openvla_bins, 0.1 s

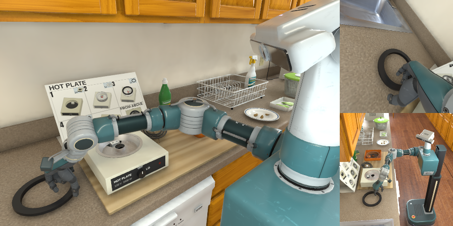R -314 234 613, 8 93 37, -95 -4 31, 38, tips 15 11 124, 15 85 125, 6 43 74, -10 41 66, -22 40 59. Base. Camera 493, 0 -92 -40

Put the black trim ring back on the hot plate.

128 132 130 128 128 128 61 128 130 127 128 124 128 128 128 128 128 128 128 128 128 128 128 128 128
